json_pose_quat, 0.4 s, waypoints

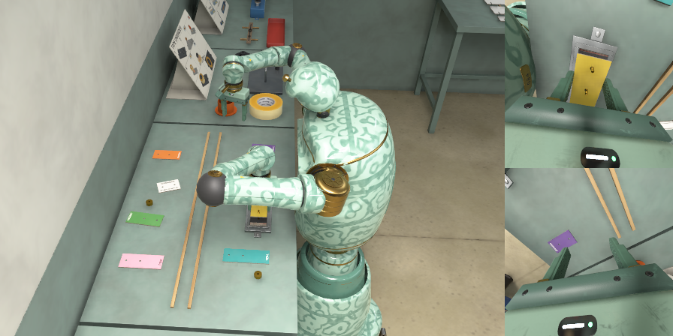R 398 -370 162, 0 -1 -100, 94 -34 0, 73. L 281 40 68, 0 1 -100, 100 0 0, 54. Base. Camera 246 1274 1251, 4 -77 -64, -100 -6 1
{"right": {"position": [0.398, -0.370, 0.162], "rotation": [0.002, 0.819, 0.574, -0.004], "gripper": 0.073}, "left": {"position": [0.281, 0.040, 0.068], "rotation": [0.002, -0.706, -0.708, -0.002], "gripper": 0.054}, "base": [0.000, 0.000, 0.000]}

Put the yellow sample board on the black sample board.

{"left": {"position": [0.281, 0.040, 0.044], "rotation": [0.001, -0.706, -0.708, -0.002], "gripper": 0.044}}
